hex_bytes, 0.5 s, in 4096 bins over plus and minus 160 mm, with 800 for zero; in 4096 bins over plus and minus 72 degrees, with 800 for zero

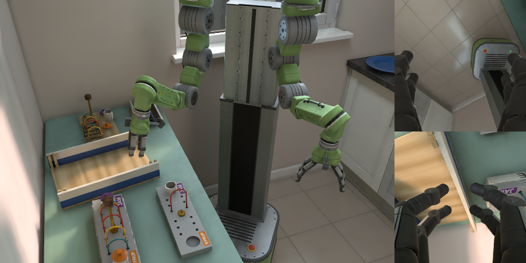R -242 796 1090, -23 97 -7, 21 -2 -98, 29, tips 18 -23 146, 18 22 147, -18 22 146, -18 -22 147. L 423 847 970, 0 100 0, -93 0 36, 126, tips 18 74 147, 18 -74 147, -18 -74 147, -18 74 147. Base. Camera 974, -1 55 84, 100 1 0

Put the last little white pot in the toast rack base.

4D92F68EF8277B78A99FC8007D980180082B80080082D8008007E28008018047FF800800800000800800800800800800800800800800800800800800800
